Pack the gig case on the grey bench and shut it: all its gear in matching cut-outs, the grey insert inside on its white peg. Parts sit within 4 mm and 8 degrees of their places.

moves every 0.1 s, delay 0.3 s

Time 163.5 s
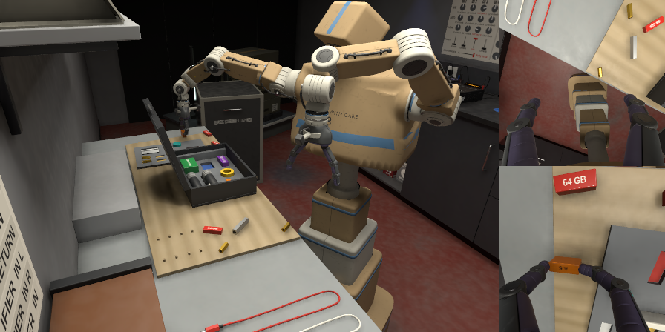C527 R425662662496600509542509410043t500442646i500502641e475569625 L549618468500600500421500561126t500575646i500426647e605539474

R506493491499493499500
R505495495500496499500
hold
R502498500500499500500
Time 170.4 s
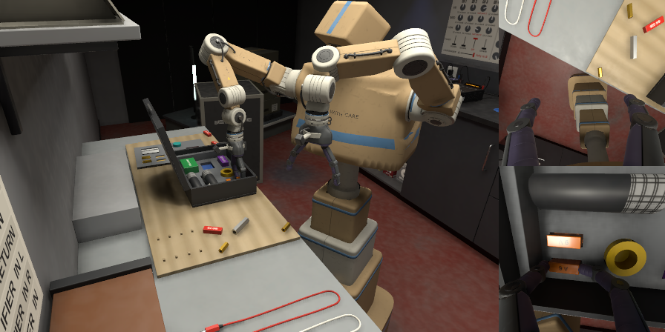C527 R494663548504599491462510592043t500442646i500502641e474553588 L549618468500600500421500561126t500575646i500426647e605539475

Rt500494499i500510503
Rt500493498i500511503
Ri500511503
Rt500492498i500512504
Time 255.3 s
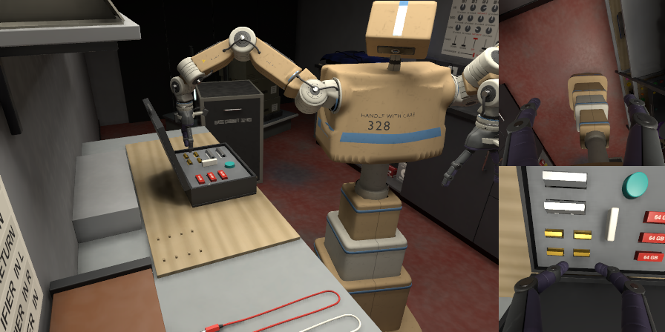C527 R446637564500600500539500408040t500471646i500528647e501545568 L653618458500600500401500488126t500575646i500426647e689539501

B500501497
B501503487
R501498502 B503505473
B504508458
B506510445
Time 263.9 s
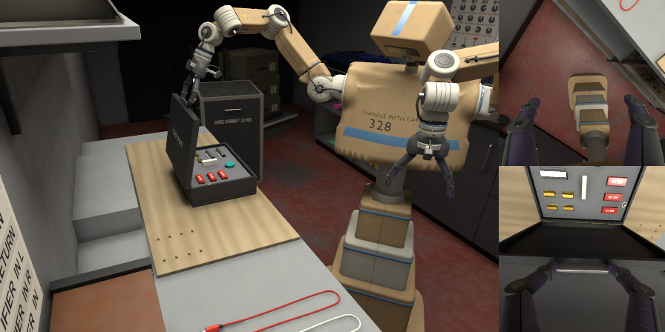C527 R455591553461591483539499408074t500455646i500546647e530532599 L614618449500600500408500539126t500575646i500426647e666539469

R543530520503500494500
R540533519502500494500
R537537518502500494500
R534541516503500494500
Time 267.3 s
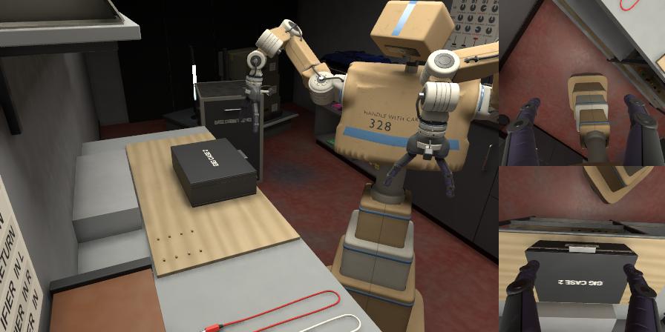C527 R504618574485599493539499408126t500425646i500574647e545544624 L614618449500600500408500539126t500575646i500426647e666539469

R502498501
hold
hold
hold
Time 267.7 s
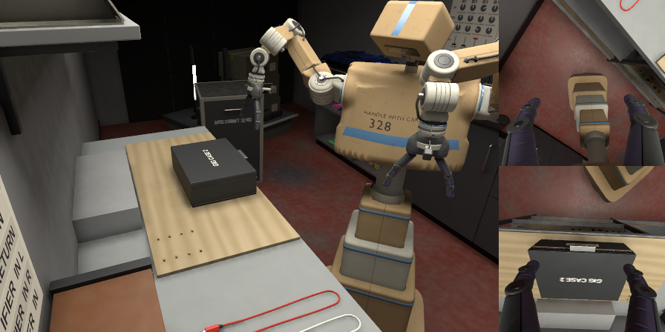C527 R505616575484598493538500408126t500425646i500574647e547543625 L614618449500600500408500539126t500575646i500426647e666539469

hold
hold
R501499500
hold
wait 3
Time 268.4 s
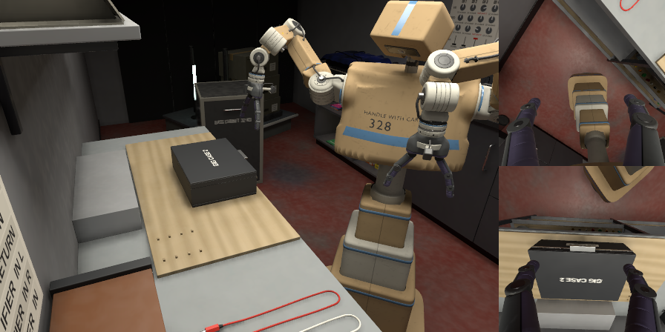C527 R505616574484598493539500408126t500425646i500574647e547543625 L614618449500600500408500539126t500575646i500426647e666539469

hold
hold
hold
hold
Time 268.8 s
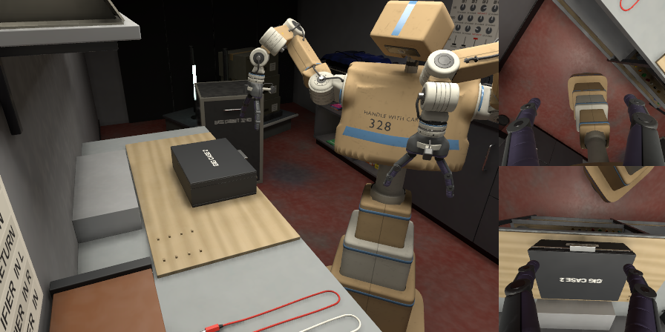C527 R505616574484598493539500408126t500425646i500574647e547543625 L614618449500600500408500539126t500575646i500426647e666539469

hold
hold
hold
hold
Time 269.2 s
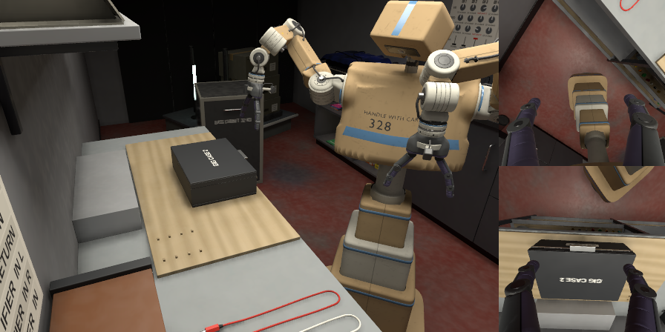C527 R505616574484598493539500408126t500425646i500574647e547543625 L614618449500600500408500539126t500575646i500426647e666539469

done
